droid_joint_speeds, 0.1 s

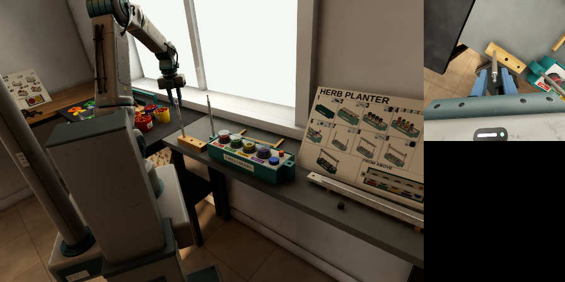R joints 21 23 -6 104 3 53 -6, 496 -212 211, 0 0 -100, -39 -92 0, 26. Torso joints 570. Base. Camera -617 -125 624, 85 -17 -50, -27 -95 -14

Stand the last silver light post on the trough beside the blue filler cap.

[0.03, 0.14, 0.01, 0.06, 0.02, -0.20, -0.04, 0.76, 0.000, 0.000, 0.000, 0.00]
